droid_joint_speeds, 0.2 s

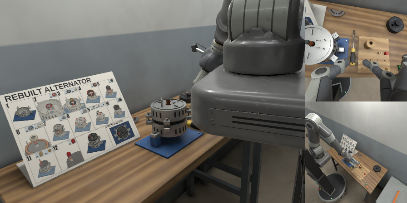R joints 96 20 29 145 106 9 -76, 291 -345 177, 40 -20 -89, -26 -96 10, 38, tips 0 -32 176, 30 125 157, 0 30 178, -30 124 157. Torso joints 854. Base. Camera 21 530 433, 47 -82 -31, -88 -48 -7

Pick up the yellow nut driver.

[-0.73, 0.22, -0.78, -0.02, 0.80, 0.34, -0.98, 0.75, 0.000, 0.000, 0.000, 0.000, 0.000, 0.000, 0.000, 0.000, 0.000, 0.000, 0.000, 0.000, -0.003, 0.000, 0.000, 0.00]
